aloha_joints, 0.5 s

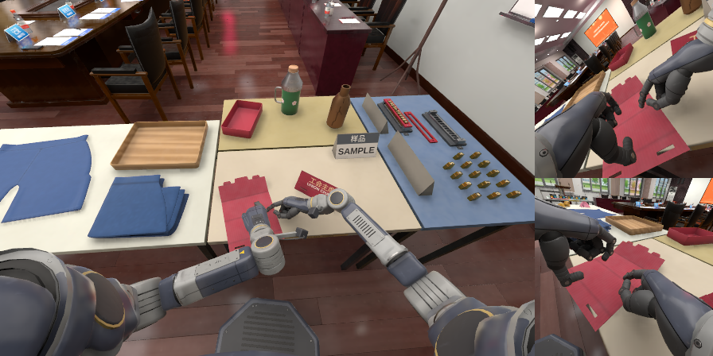R joints 45 34 -82 70 85 -53 -32, 439 -16 23, -35 41 -84, 68 73 8, 0, tips 32 78 95, 28 110 122, 5 40 64, -9 38 59, -21 37 54. L joints 46 16 -109 102 -36 -90 84, 405 56 67, 23 8 -97, -91 -34 -25, 29, tips 16 -16 107, 16 -77 108, 6 -43 75, -10 -40 66, -22 -39 59. Torso joints 636. Base. Camera 107 6 710, 61 5 -79, 9 -100 0
[0.805, 0.287, -1.909, 1.774, -0.621, -1.574, 1.458, 0.30, 0.016, -0.016, 0.107, 0.016, -0.077, 0.108, 0.006, -0.043, 0.075, -0.010, -0.040, 0.066, -0.022, -0.039, 0.059, 0.781, 0.597, -1.439, 1.230, 1.485, -0.931, -0.553, 0.00, 0.032, 0.078, 0.095, 0.028, 0.110, 0.122, 0.005, 0.040, 0.064, -0.009, 0.038, 0.059, -0.021, 0.037, 0.054, 0.636, 0.000, 0.000, 0.000]

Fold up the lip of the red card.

[0.673, 0.120, -1.982, 1.432, -0.974, -1.550, 1.777, 0.29, 0.016, -0.016, 0.107, 0.016, -0.077, 0.108, 0.006, -0.043, 0.075, -0.010, -0.040, 0.066, -0.021, -0.039, 0.059, 0.955, 0.536, -1.511, 1.279, 1.449, -0.986, -0.618, 0.00, 0.033, 0.078, 0.094, 0.028, 0.110, 0.122, 0.005, 0.040, 0.064, -0.009, 0.038, 0.059, -0.021, 0.037, 0.054, 0.637, 0.000, 0.000, 0.000]
